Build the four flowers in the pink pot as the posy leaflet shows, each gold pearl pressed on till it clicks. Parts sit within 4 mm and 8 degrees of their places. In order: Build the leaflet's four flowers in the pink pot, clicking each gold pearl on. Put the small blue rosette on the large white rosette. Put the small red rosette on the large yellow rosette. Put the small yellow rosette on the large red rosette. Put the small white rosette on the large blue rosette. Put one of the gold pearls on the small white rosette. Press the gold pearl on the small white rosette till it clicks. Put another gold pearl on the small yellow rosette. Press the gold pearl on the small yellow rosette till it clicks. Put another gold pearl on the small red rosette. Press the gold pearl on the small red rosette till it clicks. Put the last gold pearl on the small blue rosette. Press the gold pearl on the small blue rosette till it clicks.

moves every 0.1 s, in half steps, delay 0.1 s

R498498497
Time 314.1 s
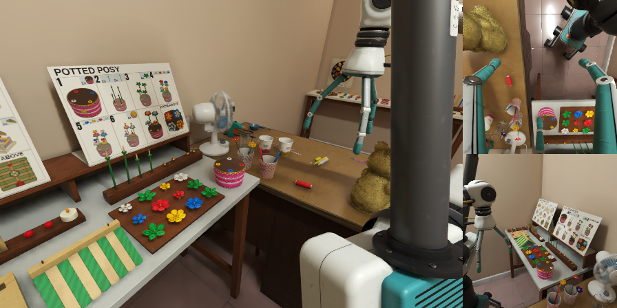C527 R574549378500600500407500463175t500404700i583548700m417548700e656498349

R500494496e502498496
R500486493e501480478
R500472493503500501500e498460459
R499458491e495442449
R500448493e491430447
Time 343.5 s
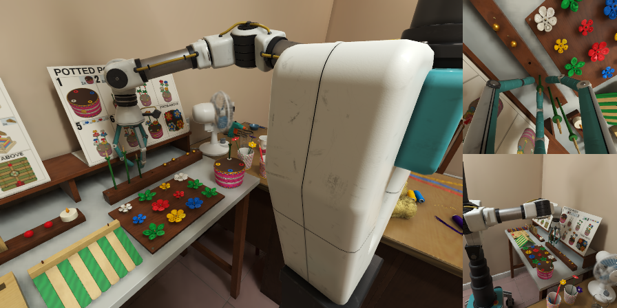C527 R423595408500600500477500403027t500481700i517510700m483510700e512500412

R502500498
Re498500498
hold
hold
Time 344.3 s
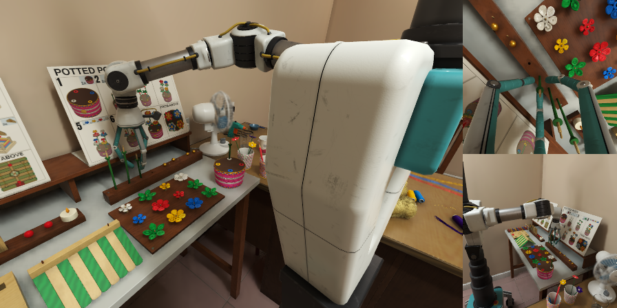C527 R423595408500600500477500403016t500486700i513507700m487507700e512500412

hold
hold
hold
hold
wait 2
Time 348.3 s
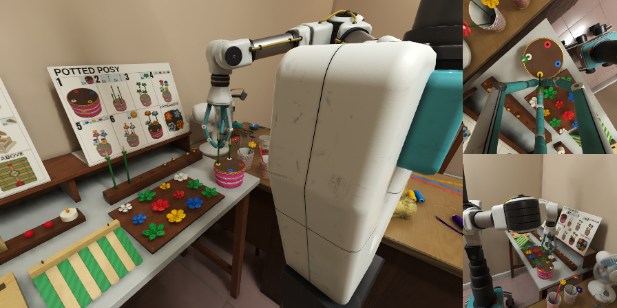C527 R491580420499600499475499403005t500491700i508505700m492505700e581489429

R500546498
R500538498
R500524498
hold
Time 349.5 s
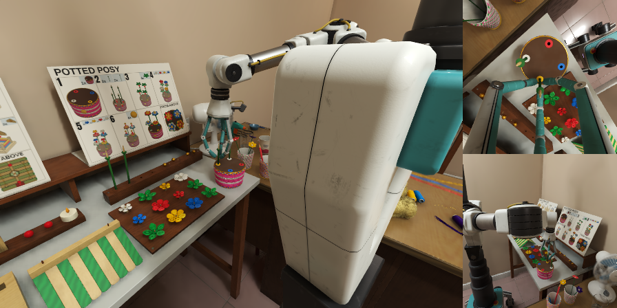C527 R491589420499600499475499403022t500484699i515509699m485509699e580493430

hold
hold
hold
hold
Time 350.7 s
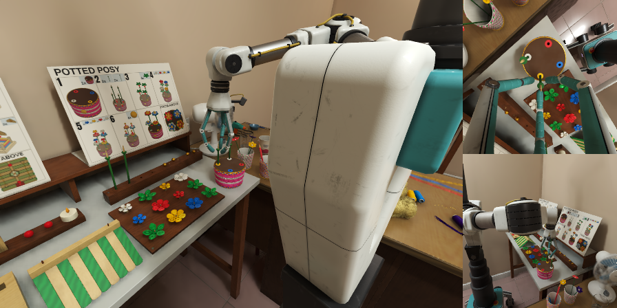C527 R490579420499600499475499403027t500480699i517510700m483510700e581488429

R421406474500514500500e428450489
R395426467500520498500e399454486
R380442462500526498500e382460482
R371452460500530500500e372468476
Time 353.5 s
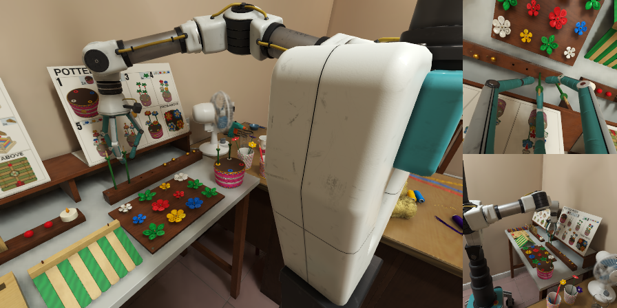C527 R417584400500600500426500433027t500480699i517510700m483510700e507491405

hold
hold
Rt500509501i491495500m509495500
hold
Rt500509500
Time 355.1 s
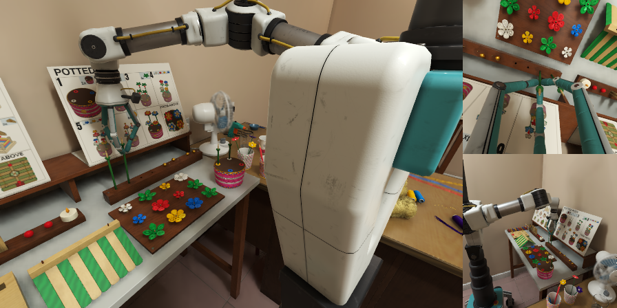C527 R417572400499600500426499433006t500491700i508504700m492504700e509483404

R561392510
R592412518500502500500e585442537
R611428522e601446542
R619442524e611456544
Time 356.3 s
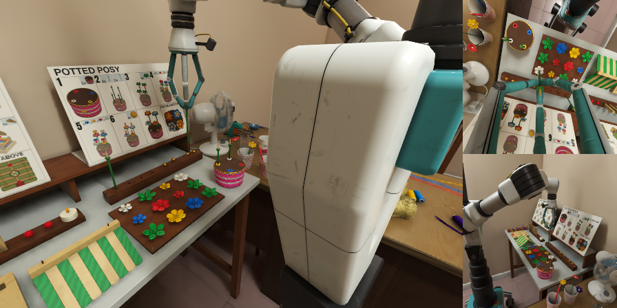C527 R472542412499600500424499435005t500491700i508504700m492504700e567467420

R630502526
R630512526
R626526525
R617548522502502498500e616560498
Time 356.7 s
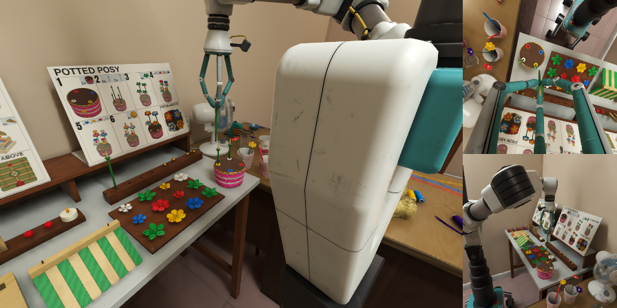C527 R495543417499600500423499436005t500491700i508504700m492504700e590473422

R602568519e604566497
R572580511e571560499
R542578505500500498500e544550503
R516554501
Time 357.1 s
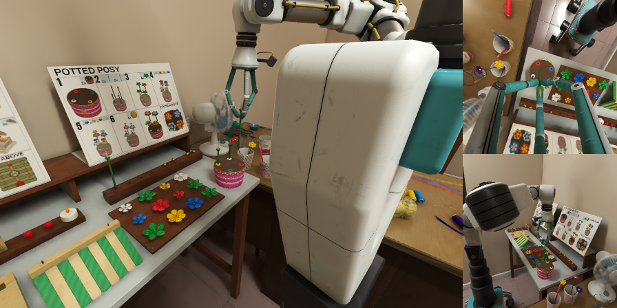C527 R512555421499600500423499436005t500491700i508504700m492504700e604483422

R504526497
hold
hold
hold
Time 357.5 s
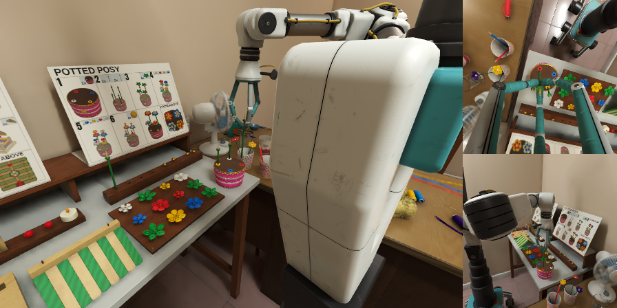C527 R513560421500600500423500436005t500491700i508504700m492504700e604484422

hold
hold
R500496498
hold
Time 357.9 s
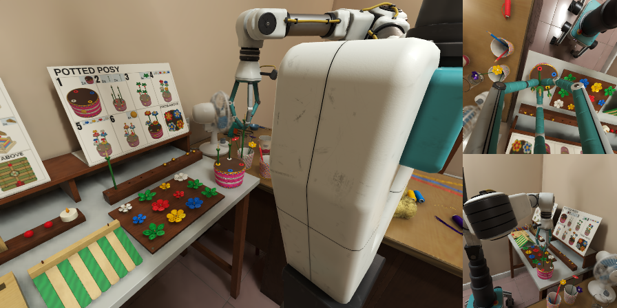C527 R513560421500600500423500436005t500491700i508504700m492504700e604484422

hold
R500498498
R500504498
R500512498498500498500
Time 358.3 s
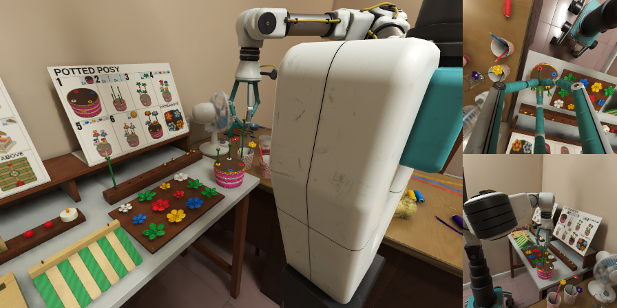C527 R513560421500600500423500436005t500491700i508504700m492504700e604485422

R502520498
R500524498
R500524498
R501520496
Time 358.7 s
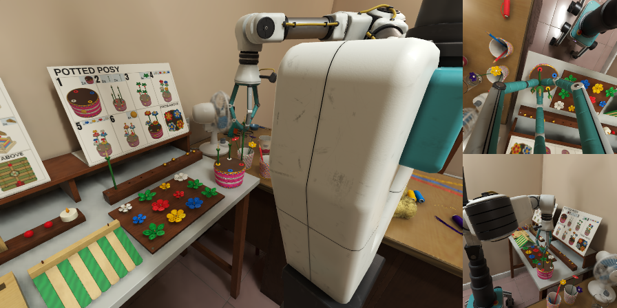C527 R513564421500600499423500436005t500491700i508504700m492504700e604486423

R499520496
R499520496
R499530496
R500542498
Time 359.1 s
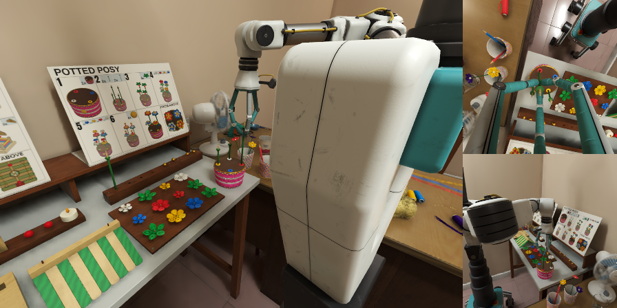C527 R513568421500600499423500436005t500491700i508504700m492504700e604488423

R500548498
R500544498e503516504
R499532496
hold
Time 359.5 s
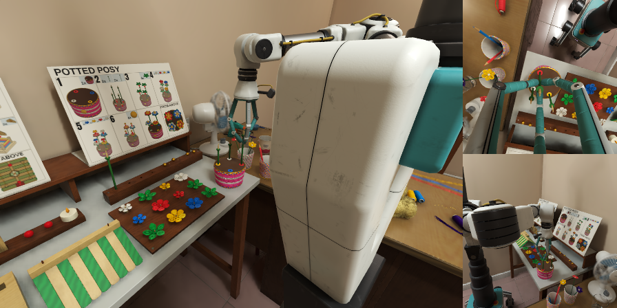C527 R513576421501600499423500436005t500491700i508504700m492504700e603490424

hold
hold
hold
Rt500491500i509505500m491505500
hold
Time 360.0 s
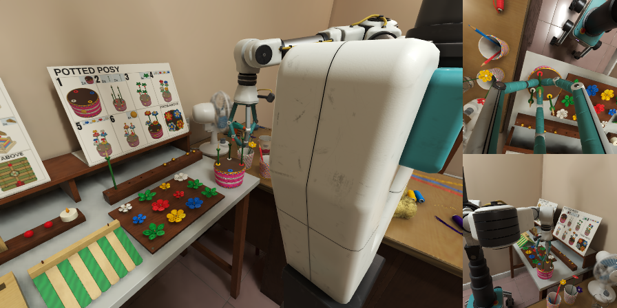C527 R513578421500600499423500436006t500491700i508504700m492504700e603491424

Rt500491500i508505500m492505500
hold
hold
hold
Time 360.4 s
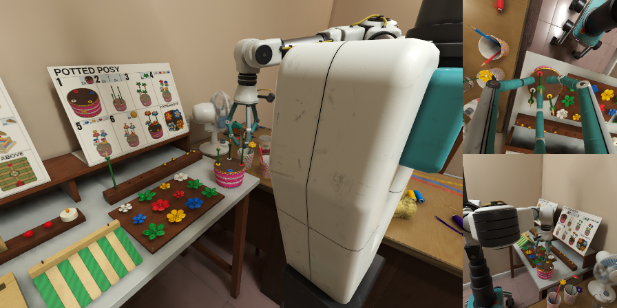C527 R513578421500600499423500436027t500480700i517510700m483510700e603491424

hold
hold
hold
R502462498
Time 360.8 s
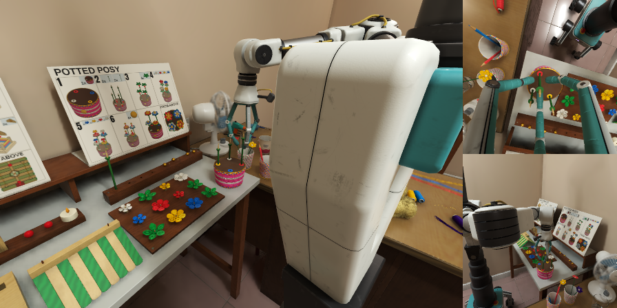C527 R513578421500600499423500436027t500480700i517510700m483510700e603491424

R497426496
R480402490
R455402481500502500500e462446496
R423422473500504500500e427438501
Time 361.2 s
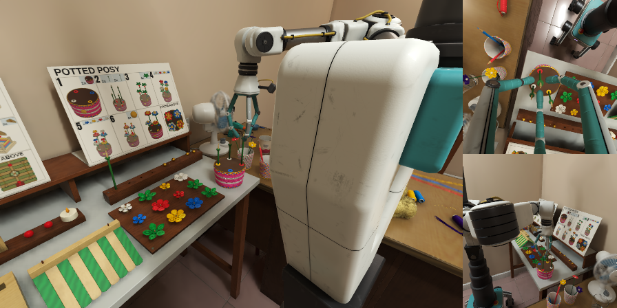C527 R512568421500600499423499436027t500480700i517510700m483510700e603488423

R397446466500504500500
R383468459500506500500
R377480458500506500500
R374486457500508500500e377466497
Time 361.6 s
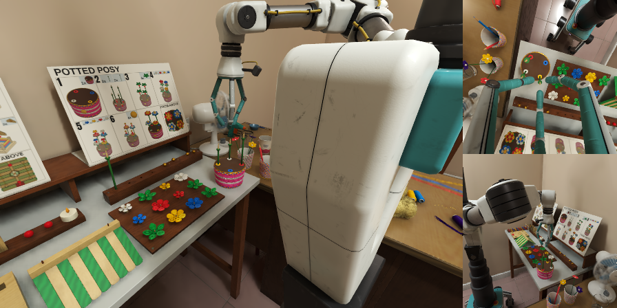C527 R497558416500600499421500438027t500480700i517510700m483510700e587477424

R374490457500508502500e378470491
R376494457500510502500e379480487
R377498458500510502500e380488482
R377502458500512502500e381496478
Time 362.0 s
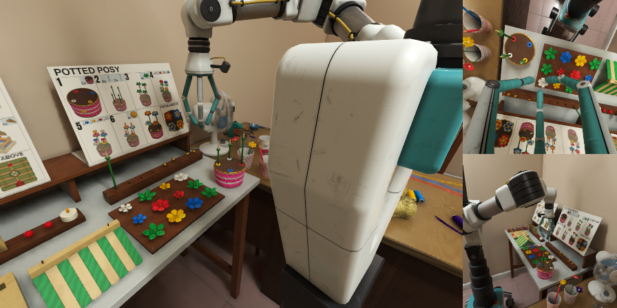C527 R472556409501600499418500443027t500480700i517510700m483510700e559471422

R377504458500512502500e380500472
R377508458502510502500e383506467
R377512458502510502500e382514464
R377514458502510502500e385520459
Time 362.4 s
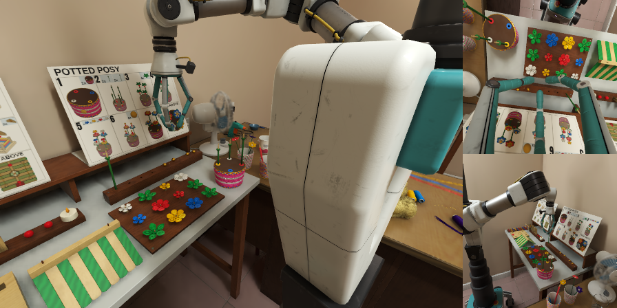C527 R451557402501600500414501448027t500480700i517510700m483510700e537471416

R377518458500508502500e386526453
R377522458500508502500e386532446
R379528458e390540441
R383538459501506504500e393548441
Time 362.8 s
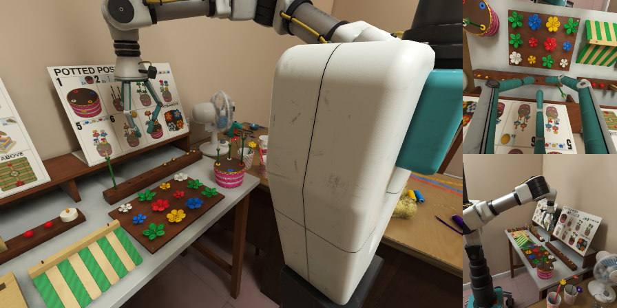C527 R429561396501600500412501453027t500480700i517510700m483510700e516476406

R392548463e402556441
R416558471e420556451
R445560481
R473544489
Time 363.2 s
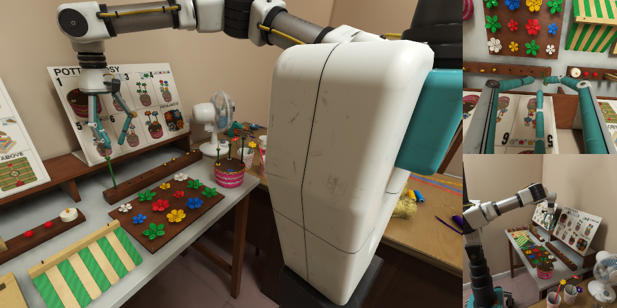C527 R412570390501600500411500455027t500480700i517510700m483510700e502485397

hold
hold
hold
R499498496
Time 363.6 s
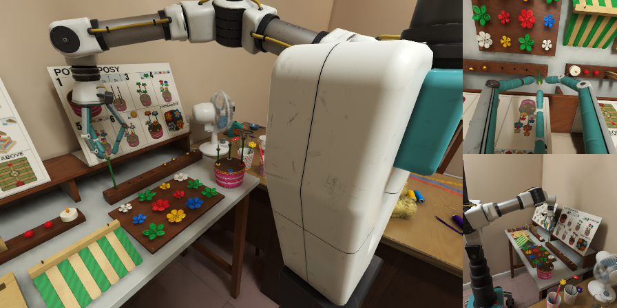C527 R410574389500600500411499455027t500480700i517510700m483510700e501486397

hold
R500508498
R500526500
R500540500
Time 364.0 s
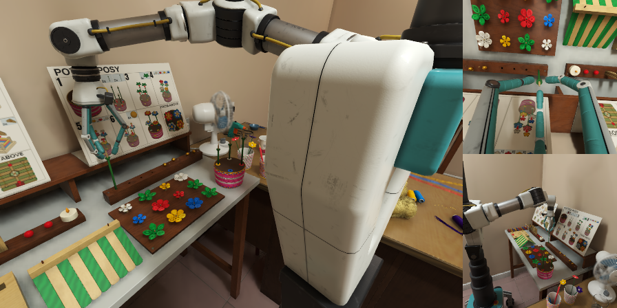C527 R409576390499600500411499455027t500480700i517510700m483510700e501487397

R500542500
R500536498
R501526496
R501518496
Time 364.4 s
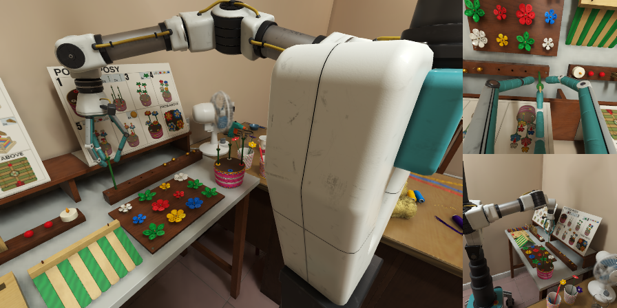C527 R409582390499600500411499455027t500480700i517510700m483510700e500491398

hold
R500502498
hold
hold
Rt500510500i490494500m510494500
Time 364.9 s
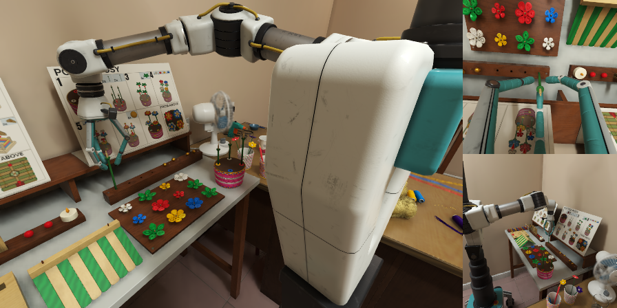C527 R409584390499600500411499455027t500480700i517510700m483510700e500492398

hold
Rt500509500
hold
hold
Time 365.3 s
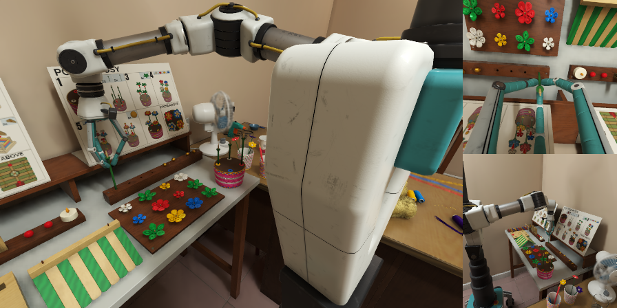C527 R409584390499600500411499455005t500491700i508504700m492504700e500492398

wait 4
R501464496e496482493
R501428496e499462488
R500390498
R507376496
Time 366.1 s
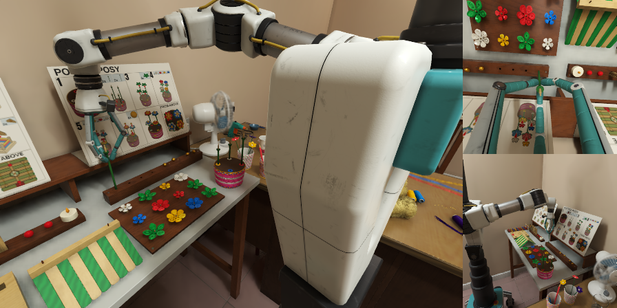C527 R409577390499600500411499455005t500491700i508504700m492504700e500489397

R534384505500502498500
R568402512500504498500e561436530
R600428518500506500500e588436551
R619448522500506500500e607442559
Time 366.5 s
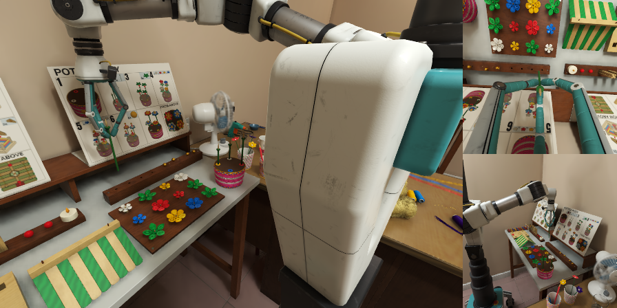C527 R418556392499600500410499456005t500491700i508504700m492504700e511475401

R630466524500508498500e613456560
R630474526500510498500e616464555
R632482525500510498500e619472551
R632486525500512498500e620480546
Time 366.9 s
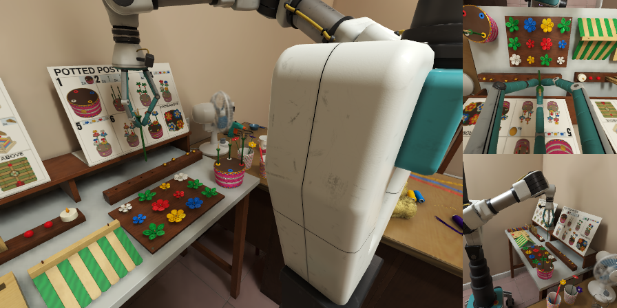C527 R441552397499600500408499461005t500491700i508504700m492504700e532467412

R632490523500512498500e623484540
R632492523500512498500e624492535
R632496523500510498500e627498531
R632500525500510498500e628506526
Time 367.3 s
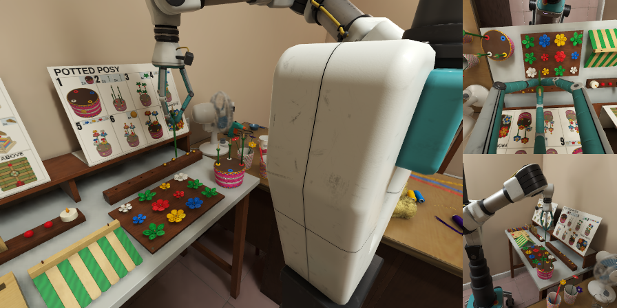C527 R464550402499600500405499468005t500491700i508504700m492504700e554465418

R632506525500508498500e629516522
R630510526500506498500e630524518
R630518524500506498500e632534513
R623526523e626542508
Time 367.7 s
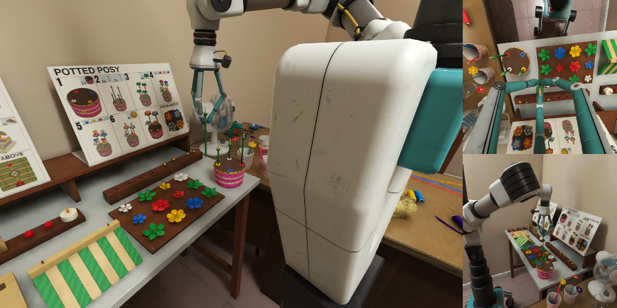C527 R487552407499600500404499472005t500491700i508504700m492504700e577468421

R602538517
R574546511
R540536506
R516518501
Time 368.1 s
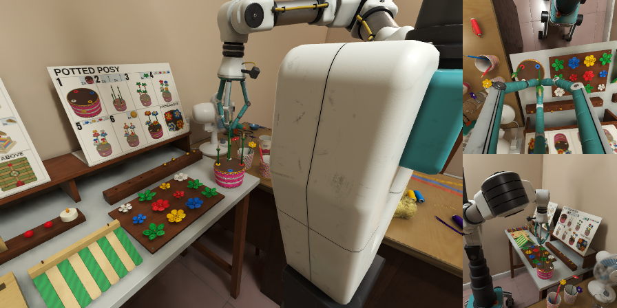C527 R502560410499600500404499473005t500491700i508504700m492504700e592475422

hold
hold
hold
hold
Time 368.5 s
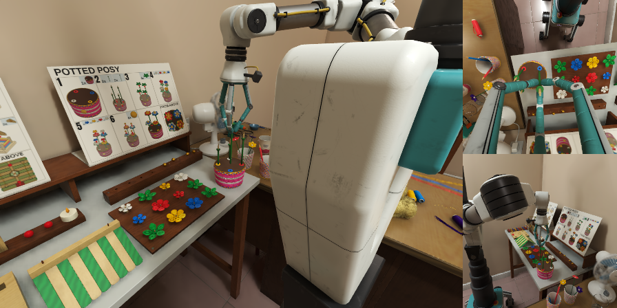C527 R502560410499600500404499473005t500491700i508504700m492504700e592476422

hold
R499506496
R501516496498500500500
R501524496
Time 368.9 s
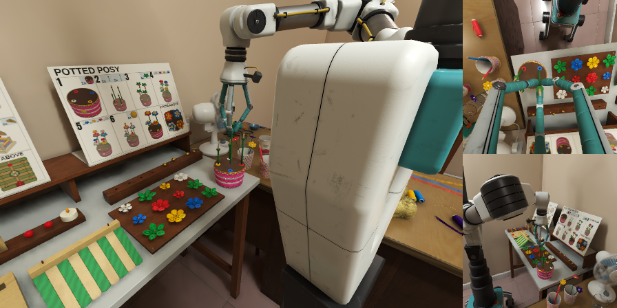C527 R502561410500600500404500473005t500491700i508504700m492504700e592476423

R502524498498500500500
R500522498
R498518498
R499520496
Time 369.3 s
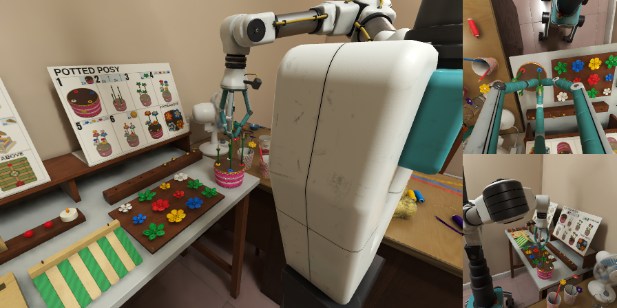C527 R502566410500600499404499473005t500491700i508504700m492504700e592478424

R499522496
R499534496500500500500e499510504
R500546498
R500548498
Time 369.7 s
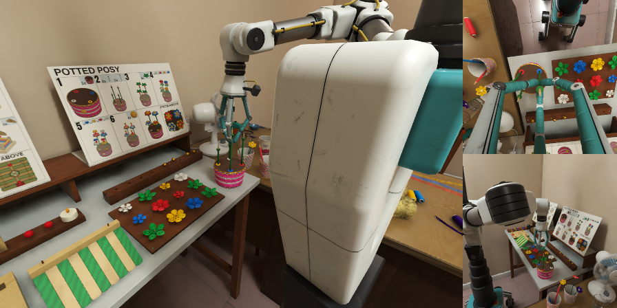C527 R502572410500600499404499473005t500491700i508504700m492504700e591480424

R502542498
R499526496
hold
hold
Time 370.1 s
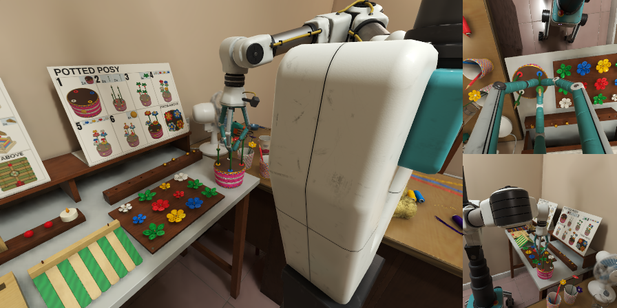C527 R502578410500600498404499473005t500491700i508504700m492504700e590482426

hold
hold
Rt500492499i508504499m492505499
hold
Rt500491499i509505499m491505499
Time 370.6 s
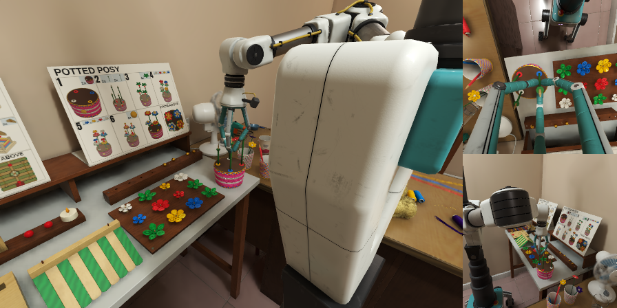C527 R502578410500600499404499473013t500487699i511506699m489507699e590482426

Rt500488500i511506500m489506500
Rt500487501i511507501m488507501
Rt500488501i511507501m489506501
hold
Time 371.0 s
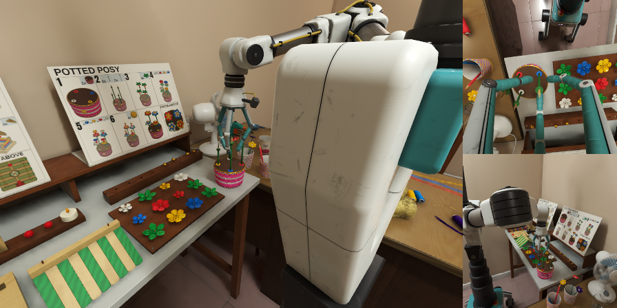C527 R502578410500600498404499473044t500472699i524514699m475514699e590482426

hold
Rt500499500
hold
hold
R500458498
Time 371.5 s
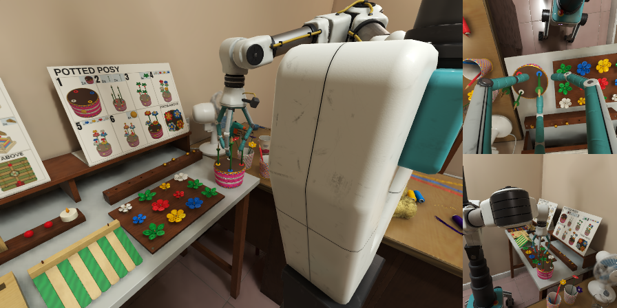C527 R502578410500600499404499473053t500467700i529517700m471516700e590482426

R497420496
R476394493500502500500e494454483
R452402486500504500500e462448485
R417448483500508498500e421454494
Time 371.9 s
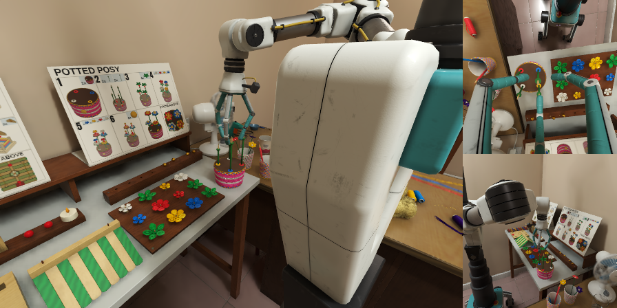C527 R499563409499600499403499474054t500467700i529517700m471516700e589476423

R395504479502512498500e390474503
R395560479502514500500e384502510
R406592481502516500500e390524513
R427612483502518502500e409540515
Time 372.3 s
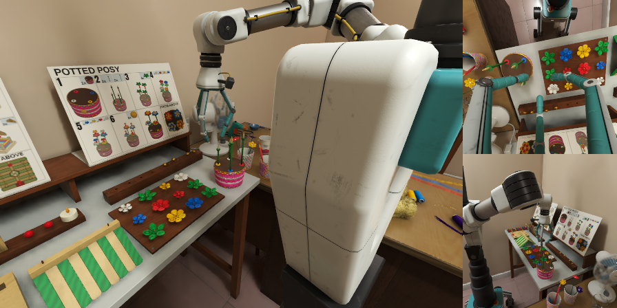C527 R482569406501600499402501481054t500467700i529517700m471516700e568473424

R444624487502518502500e421550515
R459632490501514504500e436560516
R472634494501512504500e446568515
R484622493e460566515
